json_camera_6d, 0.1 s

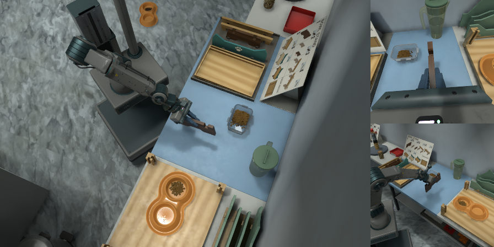R 48 -6 1448, 70 53 48, -41 85 -34, 13. Base. Camera 1502, -4 -39 -92
{"arm": {"position": [0.048, -0.006, 1.448], "rotation": [0.592, -0.042, -0.805, -0.405, 0.848, -0.342], "gripper": 0.013}, "base": [0.000, 0.000, 0.000]}

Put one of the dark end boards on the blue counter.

{"arm": {"position": [0.011, 0.041, 1.447], "rotation": [0.628, -0.013, -0.778, -0.405, 0.848, -0.341], "gripper": 0.000}, "base": [0.000, 0.000, 0.000]}
